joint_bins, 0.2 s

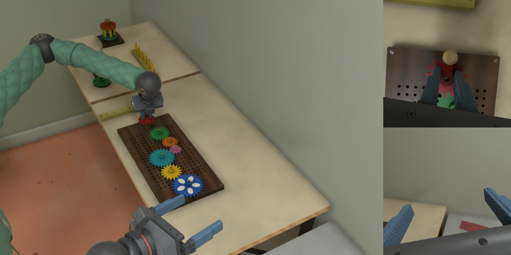R joints 46 60 -1 134 -119 65 16, 651 -359 425, 93 37 -7, 37 -89 25, 110. L joints 100 62 -96 114 -97 107 143, 696 403 79, -2 34 -94, 100 5 0, 20. Torso joints 531. Base. Camera 475 -868 1121, 23 72 -65, 95 -30 1

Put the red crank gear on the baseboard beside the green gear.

128 128 128 128 128 128 128 255 127 128 128 129 127 127 127 0 128 128 128 128
